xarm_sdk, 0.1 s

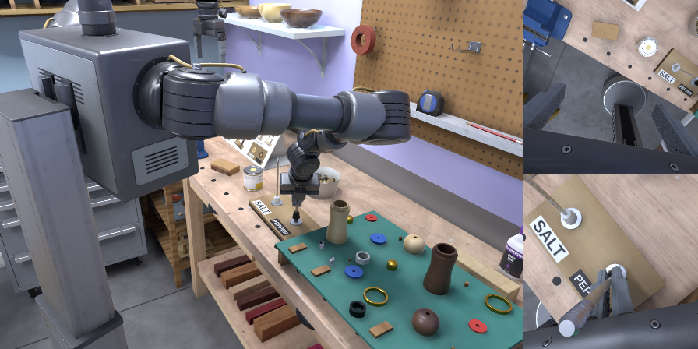R 514 -140 98, 31 30 -90, 69 -72 0, 6. L 553 290 469, 0 0 -100, 0 -100 0, 110. Base. Camera -319 -783 725, 65 61 -45, 69 -72 1
right.set_servo_cartesian([513.6, -140.2, 98.5, -180.0, -25.7, 43.6])
right.set_gripper_position(43)
left.set_servo_cartesian([552.6, 289.5, 468.6, 180.0, -0.1, 0.0])
left.set_gripper_position(850)
base.move(0.0, 0.0, 0.0)

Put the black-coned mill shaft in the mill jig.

right.set_servo_cartesian([513.5, -140.5, 93.4, -180.3, -25.2, 54.2])
right.set_gripper_position(1)
left.set_servo_cartesian([554.6, 289.7, 467.8, 180.0, 0.0, 0.0])
